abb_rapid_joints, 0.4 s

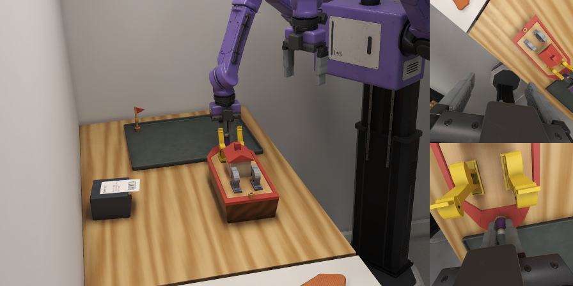R joints 131 0 5 99 2 -37 -39, 507 -214 933, 0 0 -100, 85 -53 0, 17. L joints 146 0 13 64 23 -99 42, 585 176 1246, 0 0 -100, 0 -100 0, 94. Torso joints 828. Base. Camera 1758 1150 1739, -60 -69 -41, -74 67 -4
T_ROB_R: MoveAbsJ [130.7,0.2,5.0,99.2,2.4,-37.0,-39.3], vmax, fine, tool0;
T_ROB_R: g_MoveTo 16.7;
T_ROB_L: MoveAbsJ [146.0,0.1,13.0,64.0,23.2,-99.5,42.3], vmax, fine, tool0;
T_ROB_L: g_MoveTo 94.0;
Set_torso [828.3];
Set_base [0.0,0.0,0.0];

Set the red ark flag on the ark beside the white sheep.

T_ROB_R: MoveAbsJ [130.7,0.2,5.0,99.2,2.5,-37.1,-39.2], vmax, fine, tool0;
T_ROB_R: g_MoveTo 29.7;
T_ROB_L: MoveAbsJ [146.1,0.1,13.0,64.2,23.1,-99.4,42.3], vmax, fine, tool0;
Set_base [-0.2,0.0,0.0];
